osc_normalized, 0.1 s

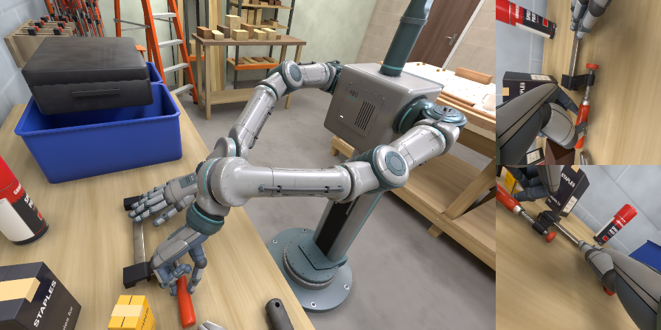R 756 62 -23, 23 0 -97, 97 -4 23, 26, tips 55 104 75, 27 141 91, 5 149 97, -18 142 92, -40 120 81. L 783 258 21, 6 54 -84, -89 41 20, 0, tips 16 -36 120, 15 -67 123, 7 -32 74, -8 -28 67, -16 -31 58. Camera 801 469 470, -40 -68 -61, -89 44 9

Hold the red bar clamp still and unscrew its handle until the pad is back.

[0.000, 0.000, 0.000, 0.000, 0.000, 0.000, 0.51, 0.000, 0.000, 0.000, 0.000, 0.000, 0.000, 0.000, 0.000, 0.000, 0.000, 0.000, 0.000, 0.000, 0.000, 0.000, -0.001, 0.002, -0.002, 0.000, 0.000, 0.000, 1.00, -0.001, 0.041, 0.013, -0.007, -0.058, 0.010, 0.000, 0.001, 0.007, 0.000, -0.002, 0.007, -0.002, 0.000, 0.007]
